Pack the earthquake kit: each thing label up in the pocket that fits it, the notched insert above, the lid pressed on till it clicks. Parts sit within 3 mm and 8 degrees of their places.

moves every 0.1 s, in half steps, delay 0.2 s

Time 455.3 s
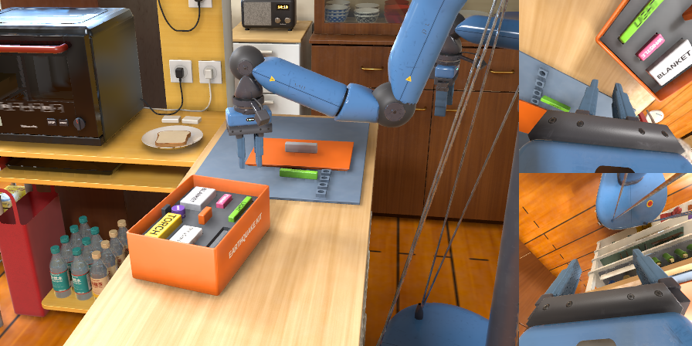C524 R624648675500600500458501409094e696586640 L492644581499600500403499475028e568608573

L571548611502420499500
L568562606503424498500
L563570598503428498500
L549558573502446499500
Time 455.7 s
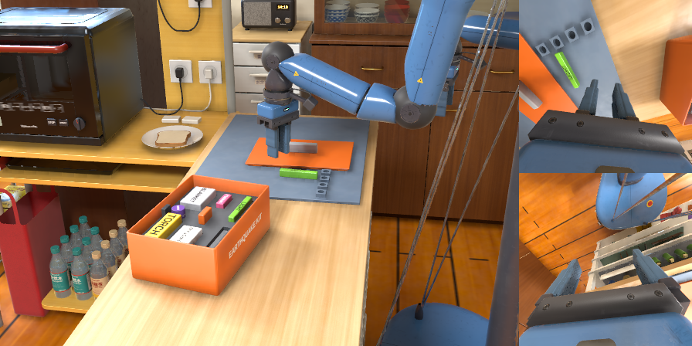C524 R624648675500600500458501409094e696586640 L508649606499600499436499423028e580611576

L532540546502468499500
L514520522502484499500
L503506508
L499500503
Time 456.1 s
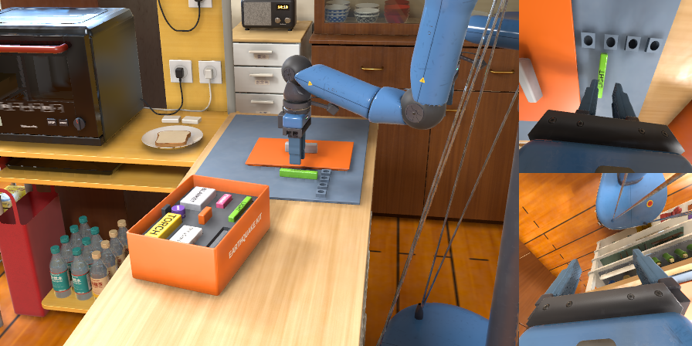C524 R624648675500600500458500409094e696586640 L519661622500600499471499404028e584611576

hold
hold
L501510502
L501518502
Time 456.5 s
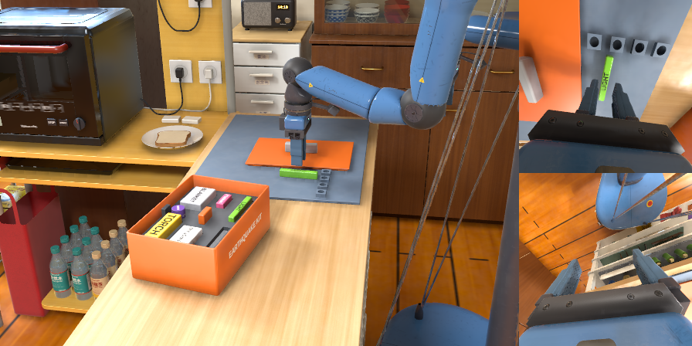C524 R624648675500600500458500409094e696586640 L519662623500600500474500404028e584611577

L500526500
L498530501
L500524500
L500514500
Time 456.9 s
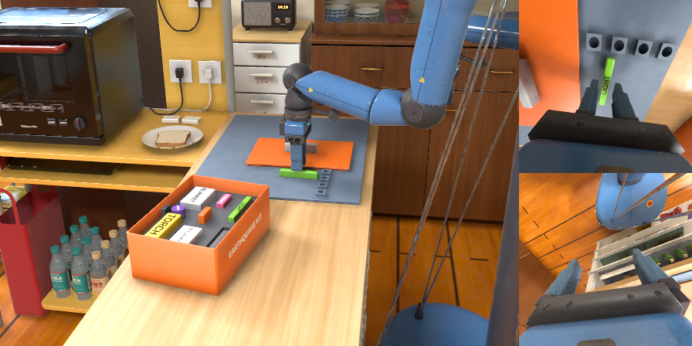C524 R624648675500600500458500409094e696586640 L520666623500600500474500404028e584611577

L500508500
hold
hold
hold
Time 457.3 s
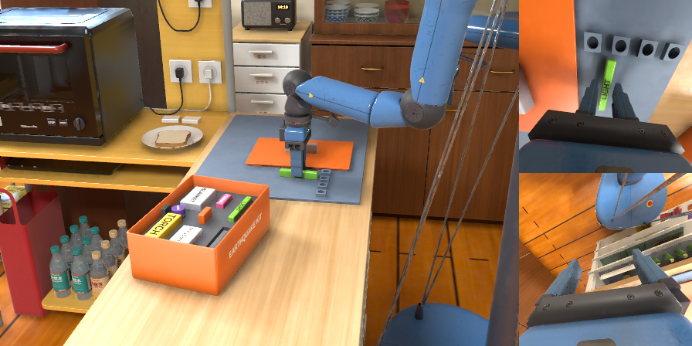C524 R624648675500600500458500409094e696586640 L519670623500600500474500404028e584611576

L500500500500500500479
hold
hold
hold
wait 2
